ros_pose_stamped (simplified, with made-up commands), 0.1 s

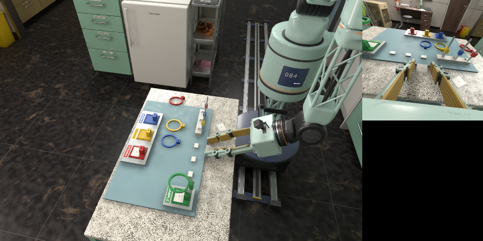R 685 -347 30, 0 -85 -53, -100 0 0, 55. Base. Camera 1276 -342 788, -67 -15 -73, -21 98 0
pose: {position: {x: 0.6851, y: -0.3466, z: 0.0299}, orientation: {x: 0.619, y: -0.617, z: 0.343, w: 0.344}}
gripper: {position: 0.0554}
base: {forward: 0.0000, left: 0.0000, turn_left: 0.000}

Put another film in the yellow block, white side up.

pose: {position: {x: 0.6850, y: -0.3465, z: 0.0301}, orientation: {x: 0.617, y: -0.619, z: 0.345, w: 0.341}}
gripper: {position: 0.0374}
